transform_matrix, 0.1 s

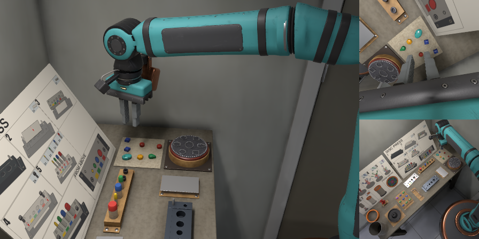R 694 -24 120, 0 0 -100, 99 -12 0, 22. Camera 331 665 619, 26 -80 -54, -94 -33 3
matrix: 0.117 0.993 -0.002 0.694 0.993 -0.117 0.000 -0.024 0.000 -0.002 -1.000 0.120; gripper: 0.022

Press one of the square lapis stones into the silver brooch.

matrix: 0.126 0.992 -0.004 0.712 0.992 -0.126 0.000 -0.030 0.000 -0.004 -1.000 0.065
